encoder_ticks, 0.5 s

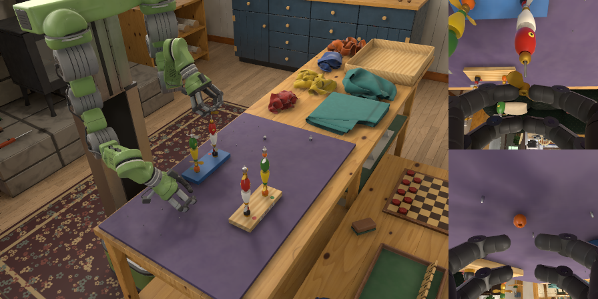R joints 21 -20 47 86 81 -123 -113, 494 -191 847, 36 52 -78, -82 57 0, 23, tips 18 -19 130, 18 19 131, -18 19 130, -18 -19 130. L joints -34 -48 81 106 28 -130 -23, 424 60 1032, 63 -5 -78, 7 100 0, 8, tips 18 12 131, 18 -12 132, -18 -7 130, -18 7 130. Torso joints 661. Base. Camera 1180 -847 1679, -52 64 -57, 81 59 -7
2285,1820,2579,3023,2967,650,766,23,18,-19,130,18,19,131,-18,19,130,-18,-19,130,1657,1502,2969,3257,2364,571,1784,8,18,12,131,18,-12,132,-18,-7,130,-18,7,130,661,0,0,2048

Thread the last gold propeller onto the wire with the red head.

2286,1836,2538,3009,2936,697,714,12,18,-13,130,18,14,131,-18,14,130,-18,-14,130,1662,1499,2939,3273,2351,599,1768,0,18,10,130,18,-9,131,-18,-6,129,-18,5,129,661,0,0,2048
